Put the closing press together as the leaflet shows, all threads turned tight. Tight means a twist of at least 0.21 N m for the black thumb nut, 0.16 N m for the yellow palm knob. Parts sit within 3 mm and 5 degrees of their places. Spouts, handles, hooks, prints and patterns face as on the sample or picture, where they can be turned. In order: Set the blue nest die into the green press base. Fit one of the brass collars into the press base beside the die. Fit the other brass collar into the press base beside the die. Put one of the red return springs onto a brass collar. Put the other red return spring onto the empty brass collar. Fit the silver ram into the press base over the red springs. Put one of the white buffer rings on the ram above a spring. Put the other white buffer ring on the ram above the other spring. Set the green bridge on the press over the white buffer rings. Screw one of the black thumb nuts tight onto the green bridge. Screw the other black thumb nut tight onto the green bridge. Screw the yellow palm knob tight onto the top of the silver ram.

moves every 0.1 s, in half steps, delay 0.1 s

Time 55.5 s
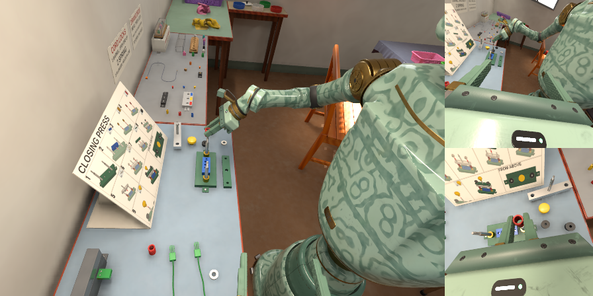C544 R499648422429571495495502600019e603620455 L535605292510518598599489492110e593628227

R505510496
R505520496
R501526498
R501522498
R500514500
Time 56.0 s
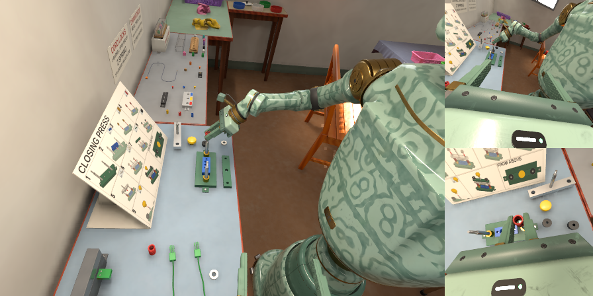C544 R499653421429571495495502600019e604622453 L535605292510518598599489492110e593628227

hold
R502502501
hold
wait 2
R502502501
R501506503
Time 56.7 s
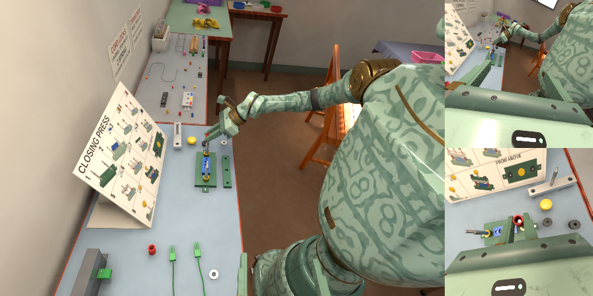C544 R499654421429571495495502600019e605622453 L535605292510518598599489492110e593628227

R501514503
R502520501
R501528498
R502534501e506516483
R502538501
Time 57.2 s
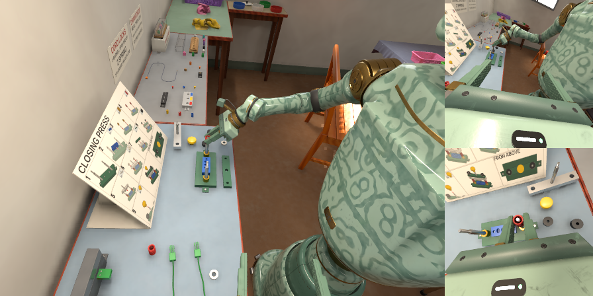C544 R499659421429571495495502600019e606624451 L535605292510518598599489492110e593628227

R502540501
R502540501
R502534501
R502522501
R502512501
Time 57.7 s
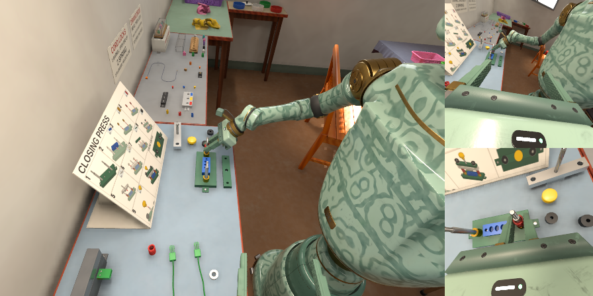C544 R499669421429570495495502600019e607627448 L535605292510518598599489492110e593628228

hold
hold
hold
R502500501500502500511
hold
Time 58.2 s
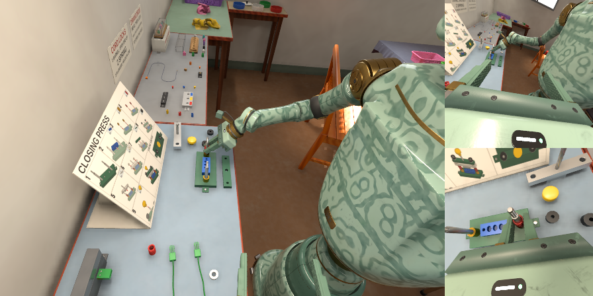C544 R499670421429570495495502600021e607627448 L535605292510518598599489492110e593628228

hold
hold
R506496499
R513490499
R523484501
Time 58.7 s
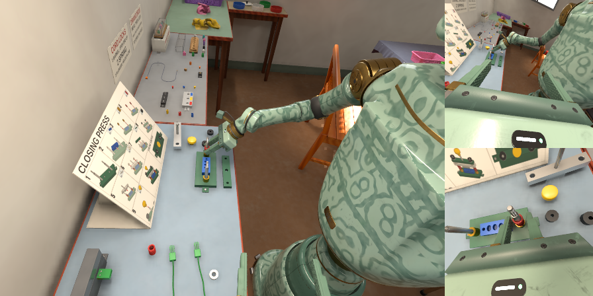C544 R501669421429571496496502600030e608627448 L535605292510518598599489492110e593628228

R531480501
R532476495502498501500e525490509
R526470486502496501500e520494506
R518460464500494500507e506498502
R511442435500490500500e488504497
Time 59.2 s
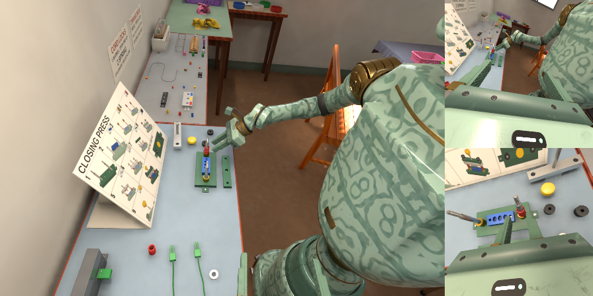C544 R508662418429570494494501600036e613624450 L535605292510518598599489492110e593628227

R501436413499488502500e469516485
R492442402501486503500e452528471
R481456397501486503500e438538455
R470472392499484502500e431542441
R461484391499484502500e427540432
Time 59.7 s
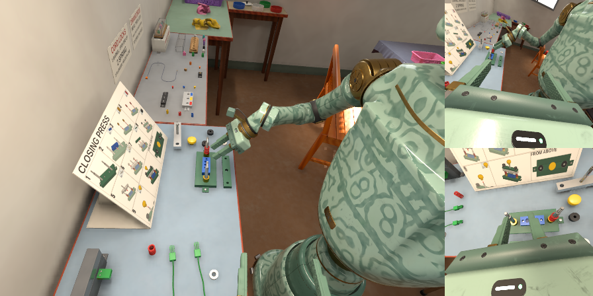C544 R505649393429569486481501598037e600632441 L535605292510518598599489492110e593628228

R456494391499486502500e430534428
R455498393498486503500e432526428
R454500394498486503500e437518428
R454502394499486502500e438512427
R454502394499484502500e440504428
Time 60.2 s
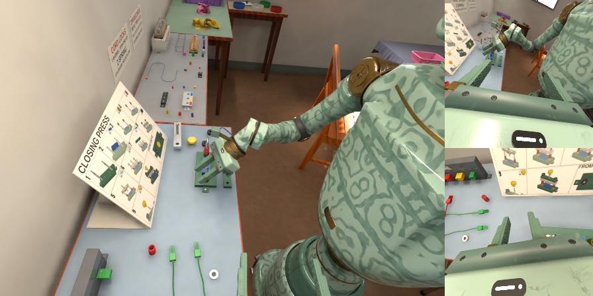C544 R493648364430567477469501595037e583638422 L535605292510518598599489492110e593628227

R454504394498484503500e443498430
R451504395498486503500e445492431
R449512398498486503500e445486434
R446522403498486503500e445482438
R441538414499486502500e448476448
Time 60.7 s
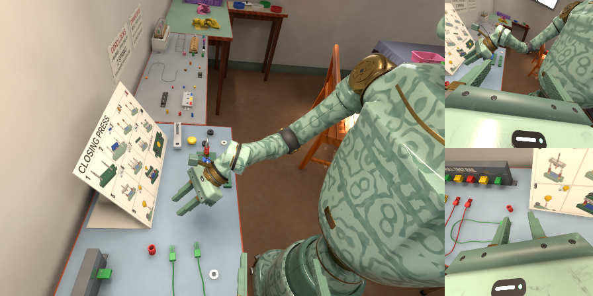C544 R480651337432566467457501590037e568636403 L535605292510518598599489492110e593628228

R436554430499486502500e449472453
R438562448498486503500e457470460
R447564464496488502500
R462554478
R481540493499498502500
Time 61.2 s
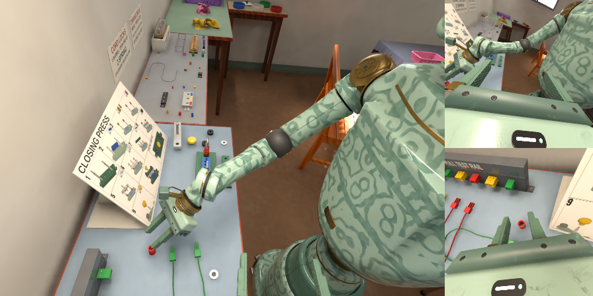C544 R465665323435564459447501585037e557628393 L535605292510518598599489492110e593628228

R496522500499498502500
R501510503
hold
hold
hold
hold
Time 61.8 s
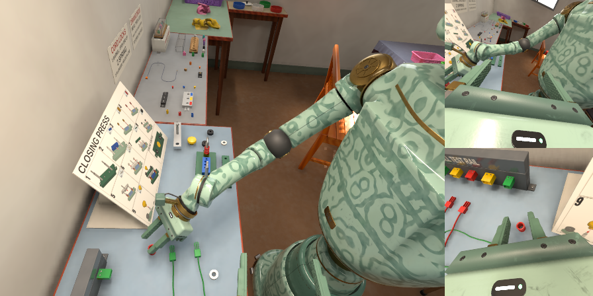C544 R465668323435564458446500584037e556628392 L535605292510518598599489492110e593628228

R503512499
R506526499
R506538499
R504542500
R503534499e494496498
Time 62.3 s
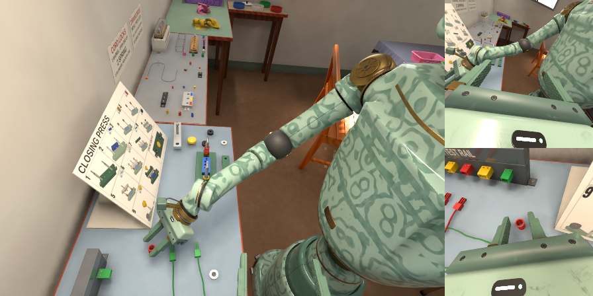C544 R465675322435564458446500584037e557629391 L535605292510518598599489492110e593628228

R500520500e491494503
R499508502
R500502500
hold
R502500501500500500477
hold
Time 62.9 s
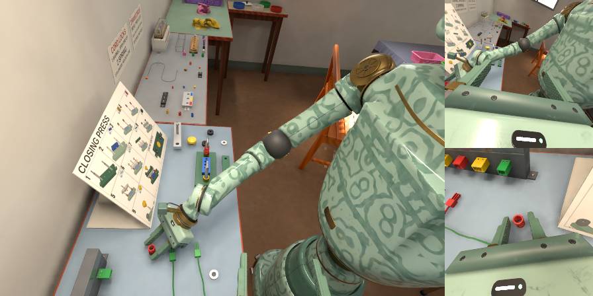C544 R465678322435564458446501584037e556628391 L535605292510518598599489492110e593628227

hold
hold
hold
R500498500500500500494
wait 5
R503498499
hold
hold
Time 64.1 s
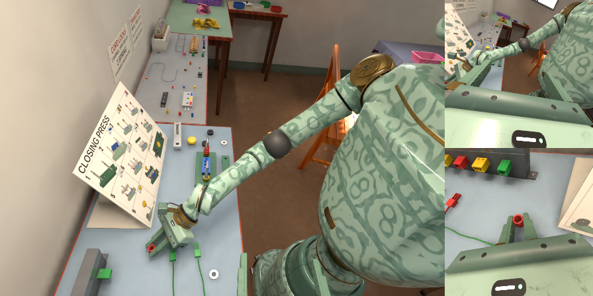C544 R466678322435564458447501584019e556628391 L535605292510518598599489492110e593628227

hold
R499482502
R503466507500502500500
R515448531500508500500
R531440558498512499500
R542442582500518500500
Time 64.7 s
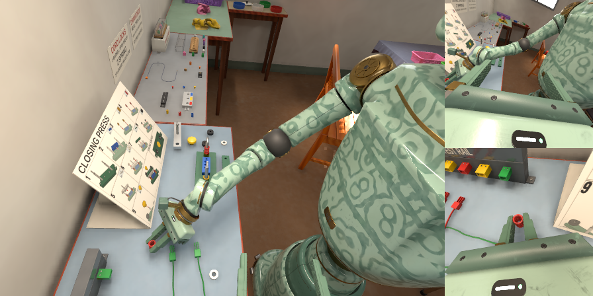C544 R468670326434564461450501586019e559631399 L535605292510517598599489492110e593628227

R547452592500522500500e556530565
R551460597500522500500e561528561
R553464598501522498500e560522558
R552464600501524498500e559516557
R552464600500524500500e558510554
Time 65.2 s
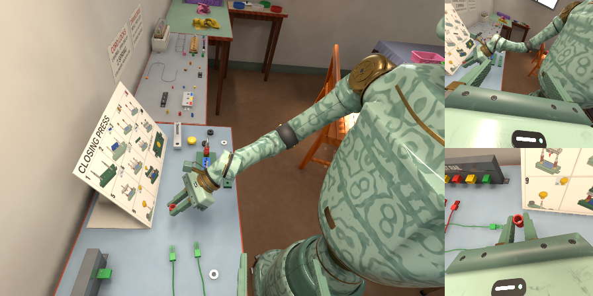C544 R480658351428564473466501594019e574637415 L535605292510517598599489492110e593628227

R552464600502522501500e558506554
R552464600502522501500e557502551
R552466600501524498500
R551466597501524498500
R546472587500520500500
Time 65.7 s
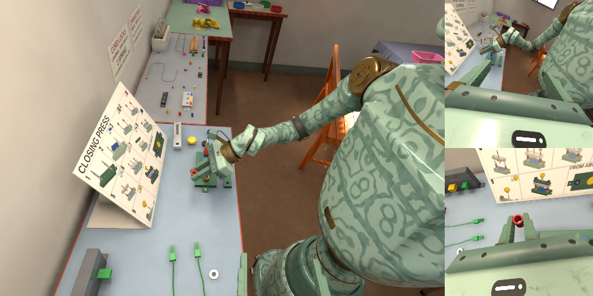C544 R493649377424564489486501599019e589637430 L535605292510517598599489492110e593628228

R539482573500516500500
R526498548
R514508523500504500500e522498510
hold
R502504501
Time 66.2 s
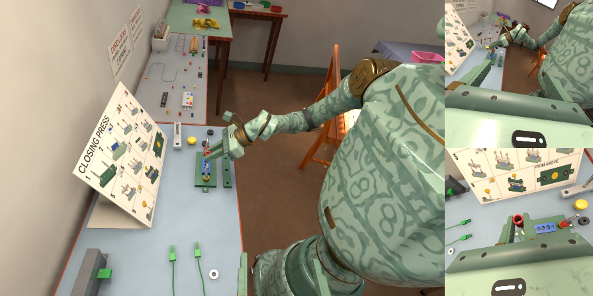C544 R500647390423564495495502600019e596635436 L535605292510518598599489492110e593628228

hold
hold
hold
R500506500
R500512500
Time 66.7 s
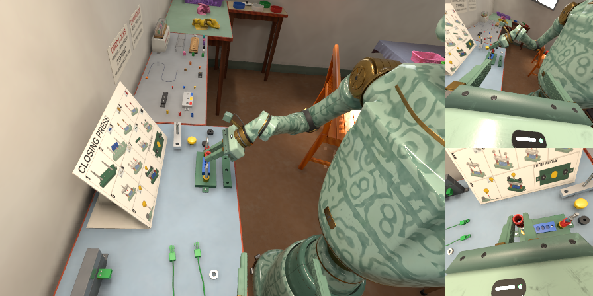C544 R500648390423564496496502600019e597635436 L535605292510518598599489492110e593628227

R501520498
R501526498
R500522500
R502514501
R502506501
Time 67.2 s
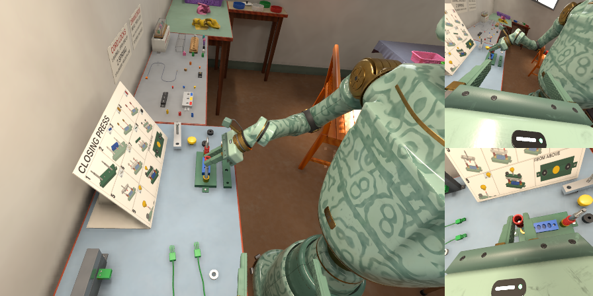C544 R500653390423564496496501600019e598635436 L535605292510518598599489492110e593628227

hold
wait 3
R501502498
R501508498
R501514498
R503520499
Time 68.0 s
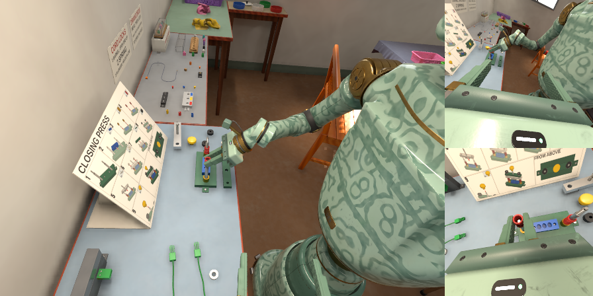C544 R500655390423564496496502600019e599635436 L535605292510518598599489492110e593628227

R501528498
R501534498
R502538501
R503540499
R503538499
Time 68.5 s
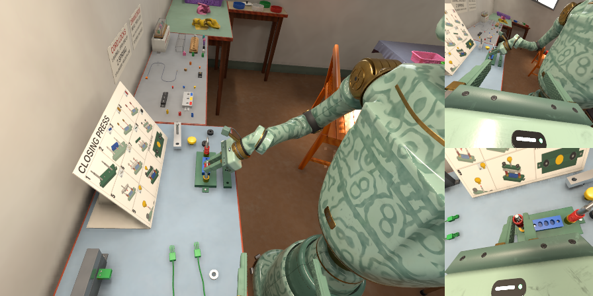C544 R500663390423564496496501600019e601636436 L535605292510518598599489492110e593628227

R503534499
R503522499
R501512498
hold
hold
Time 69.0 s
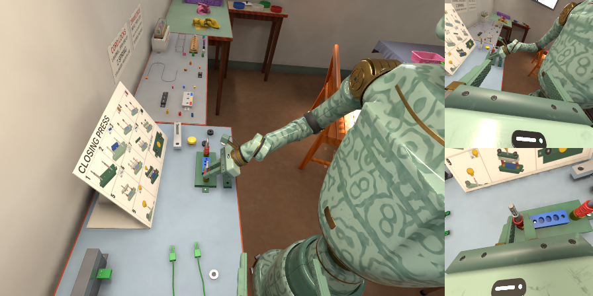C544 R500670390423564496496501600019e601636435 L535605292510518598599489492110e593628227

hold
R503498499500500500512
hold
hold
hold
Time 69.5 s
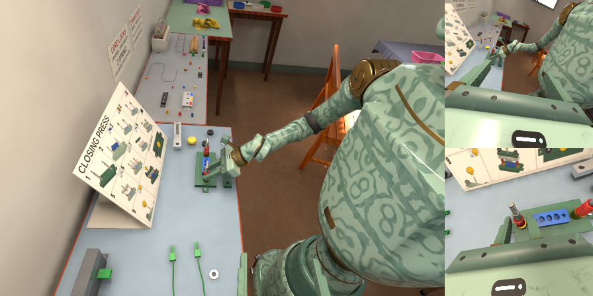C544 R501670390423564496496502600031e602636435 L535605292510518598599489492110e593628227

R503498502e506504494
R513492501e514502497
R523484501
R531480501
R531476508500502500500
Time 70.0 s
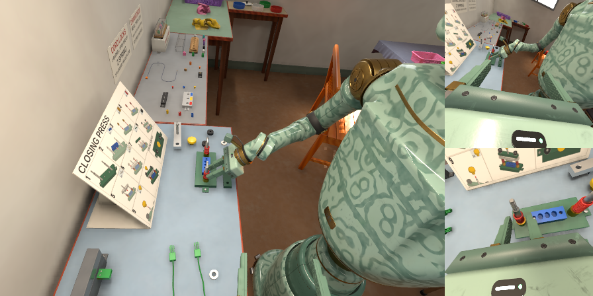C544 R505667390423564496496502600031e605636436 L535605292510518598599489492110e593628227

R527472517501504498500
R517460537501508498506
R507444566501512498500
R494438587499516497500
R477442595500518496500e486468541
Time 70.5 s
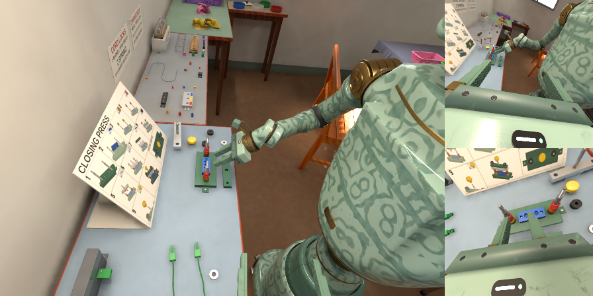C544 R508655403424565502504501600037e608630444 L535605292510517598599489492110e593628228

R458454594500518496500e471474531
R442470594499518497500e459478523
R430484590499518497500e450484515
R422492588499518497500e443488504
R420496584500518496500e438490496
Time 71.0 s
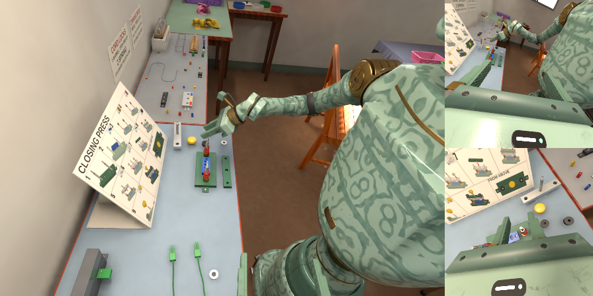C544 R493649427428568513520502598037e597625449 L535605292510518598599489492110e593628227

R419498581499518497500e434492491
R419502578499516497500e432492487
R417508577501516498500
R422516566501516498500
R434530548501514498500
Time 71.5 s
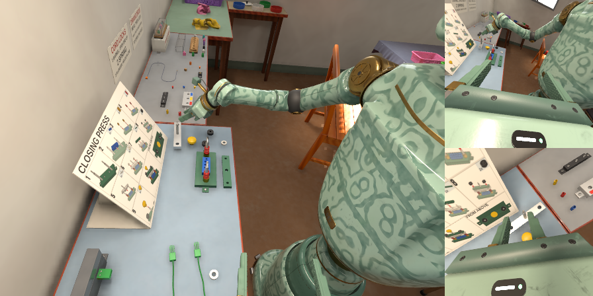C544 R471650447433570524534501594037e579622446 L535605293510518598599489492110e593628228

R454534527501510498500
R479530510
R494520501500502500500
hold
hold
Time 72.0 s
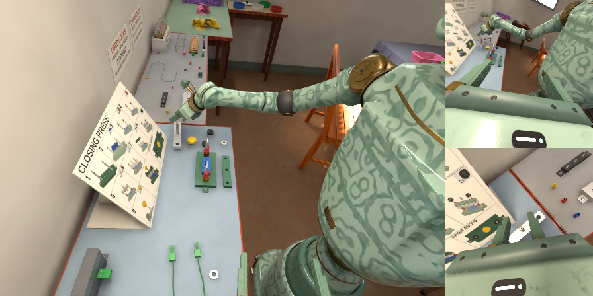C544 R465656450435571527539501592037e573622442 L535605292510518598599489492110e593628228

R500500500
hold
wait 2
R501512498
R502528497
R502550497
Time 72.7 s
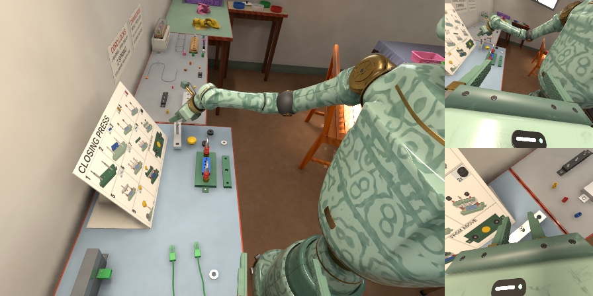C544 R465659450435571527539501592037e573622441 L535605292510518598599489492110e593628227

R501562498
R501562498
R501548498
R501530498
R501516498
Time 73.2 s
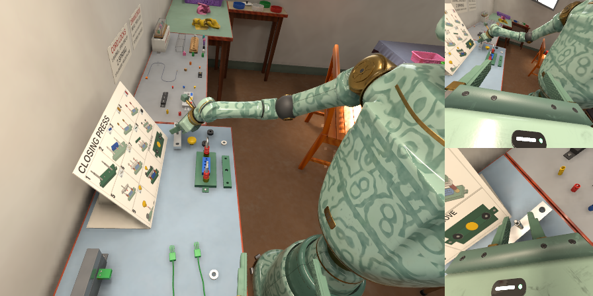C544 R464672449435571527539501592037e573625438 L535605292510518598599489492110e593628228

R500508500
hold
hold
R502498501502500501471
hold
hold
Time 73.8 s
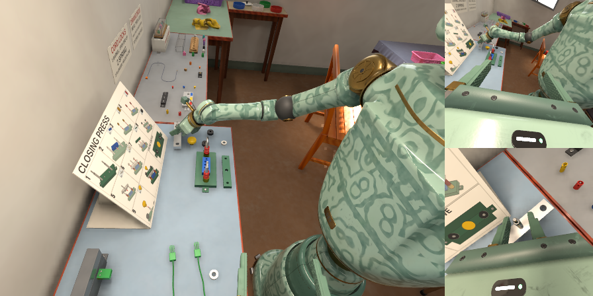C544 R464674449434571527539501592022e573625438 L535605292510518598599489492110e593628228

hold
hold
R501498498500500500497
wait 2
R500484500
R503464499e505500503
R511432498499502502500
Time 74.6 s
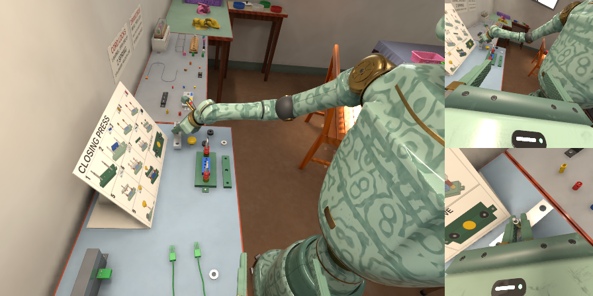C544 R465670450435571527539501592010e573625438 L535605292510518598599489492110e593628228

R524408489
R537398479500504500500
R550408463
R562426445500504500500
R569444430500504500500e534526488
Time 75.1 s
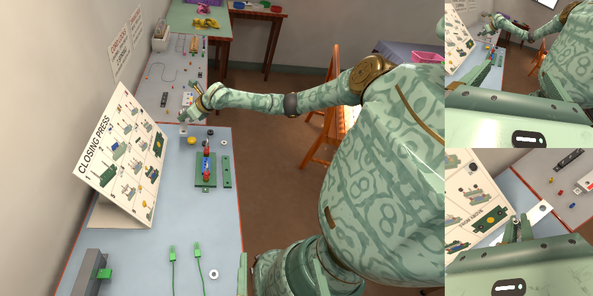C544 R475649442435571528541501591010e580625443 L535605292510518598599489492110e593628228

R571458420500504500500e529534473
R570466417500504500500e526536464
R573470416500504500500e523538457
R576474416500504500500e524540449
R579484418500504500500e530540443
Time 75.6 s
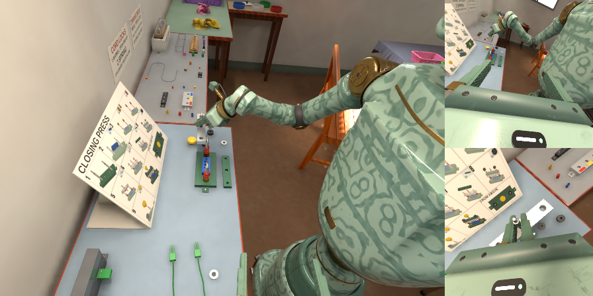C544 R495640421436571531544501590010e588634434 L535605292510518598599489492110e593628228

R579494425500504500500e537538443
R574512441500504500500
R562526459
R538528477
R518522490
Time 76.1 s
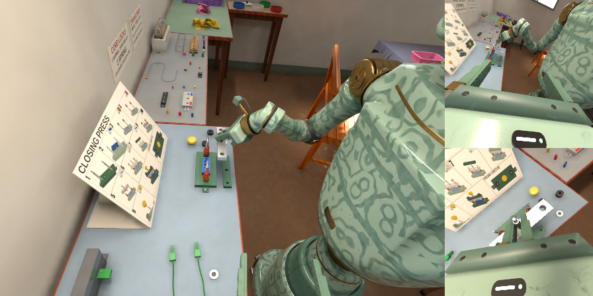C544 R511643408437571532546501589010e598640426 L535605292510518598599489492110e593628228

R505512496
hold
hold
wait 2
R490500501
R477500499
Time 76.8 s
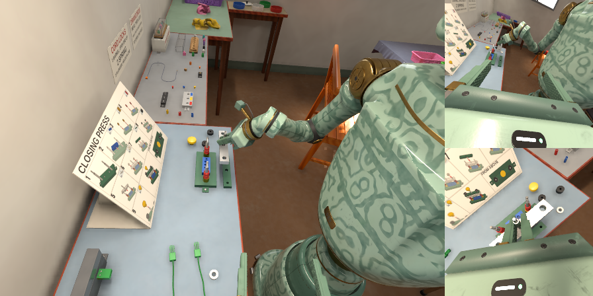C544 R512645408437571532546501589010e599640427 L535605292510518598599489492110e593628228

R460502500
R449502498
R451502499
R462500499
R477500499
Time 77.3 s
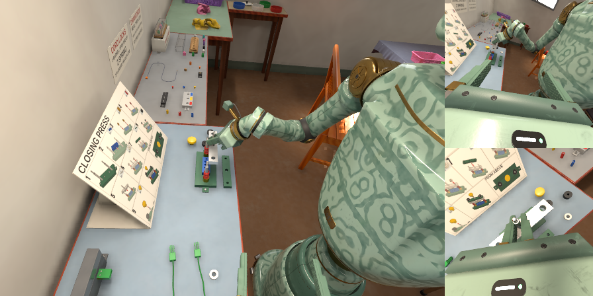C544 R500646408437571532547501588010e589639425 L535605292510518598599489492110e593628228

R489500498
R496504500
R500510500
R500518500
R501524498
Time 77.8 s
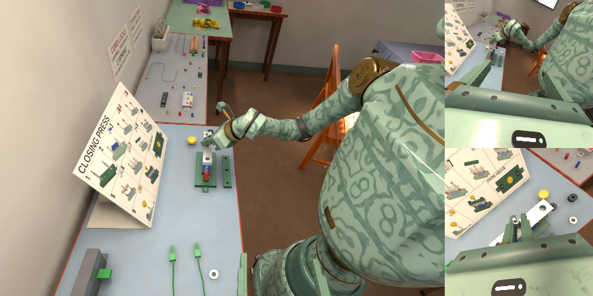C544 R498648407437571532546501589010e589638426 L535605292510518598599489492110e593628228

R503520499
R503512499
R502504501
hold
hold
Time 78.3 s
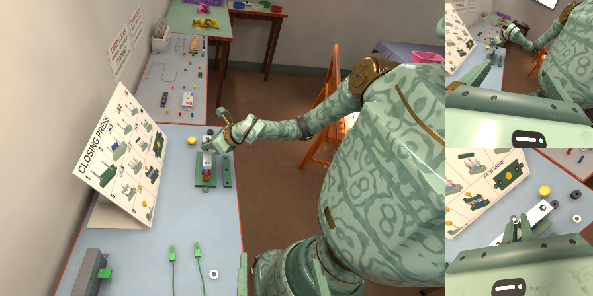C544 R498652407437571532546501589010e590638427 L535605292510518598599489492110e593628228

R501498498
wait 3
R503502499
R503506499
R503514499
R503520499
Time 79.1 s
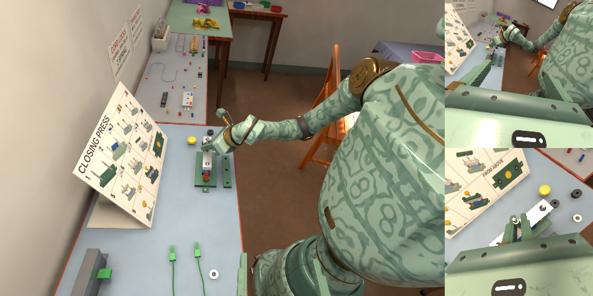C544 R498654407437571532546501589010e590638428 L535605292510518598599489492110e593628228

R503524499
R501524498
R500518500
R501512498
hold
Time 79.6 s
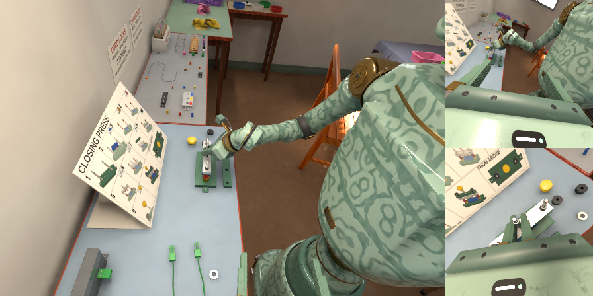C544 R498659407437571532546501589010e591638429 L535605292510518598599489492110e593628228

hold
hold
hold
R501504498500500500518
hold
hold
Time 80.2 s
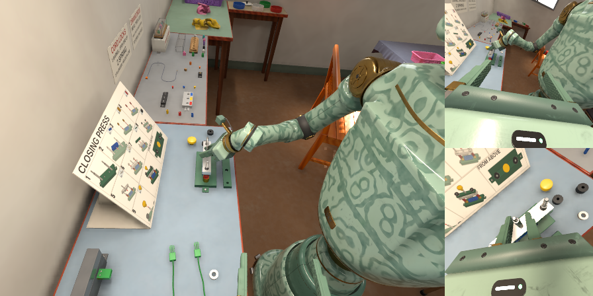C544 R498660407437571532546501589028e592638429 L535605292510518598599489492110e593628228

R502498501
hold
R508492498
R517486492
R525480487
R529480485
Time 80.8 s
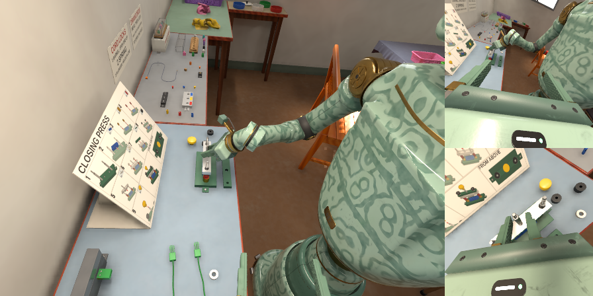C544 R501658406437570532546501589028e593639428 L535605292510518598599489492110e593628228

R530480483
R535486487499500497515
R548496507
R557506534498500496500
R550514570498500496500
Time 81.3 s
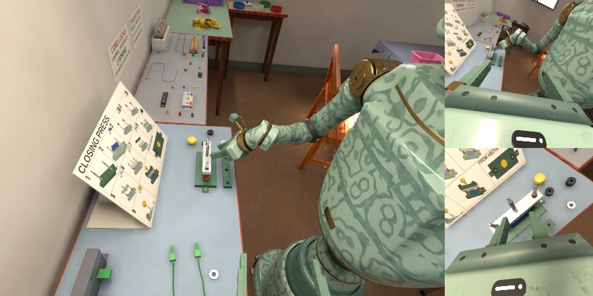C544 R512655406438572532546501589043e602639430 L535605292510517598599489492110e593628228

R535520597496500495500e556452583
R522526607496500495500
R516532608499500494500
R509538604499500494500
R505542596498502496500
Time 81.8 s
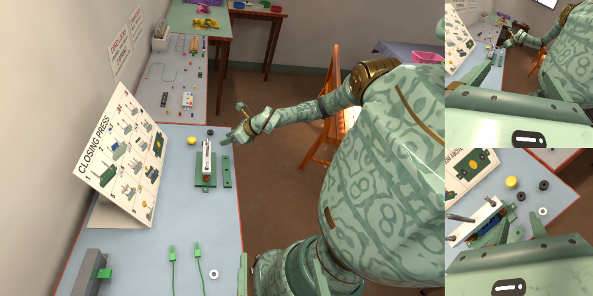C544 R518663433441575530546501589043e614623452 L535605292510517598599489492110e593628227

R501542579498502496500
R500540562e510476518
R501530536e507492504
R501520513e504502498
R502510501e499504497
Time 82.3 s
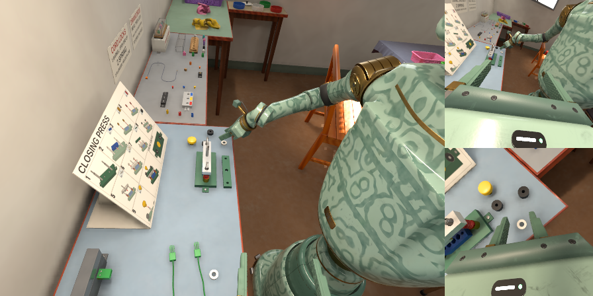C544 R517672446443577529547502588043e616617456 L535605292510518598599489492110e593628228

Re500502500
hold
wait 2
R501510498
R502520497
R502532497498498499500
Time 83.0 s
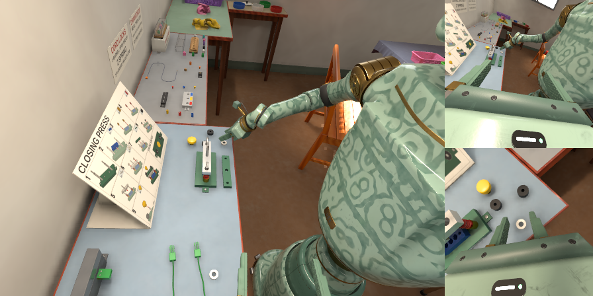C544 R518674446443577529547501588043e616618456 L535605292510518598599489492110e593628227

R499536497
R501530498
R501516498
R503508499
hold
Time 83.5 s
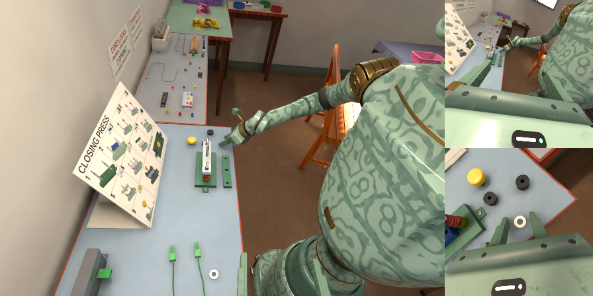C544 R518681446443577528546502589043e615620454 L535605292510518598599489492110e593628227

hold
R500500500500500500477
hold
hold
hold
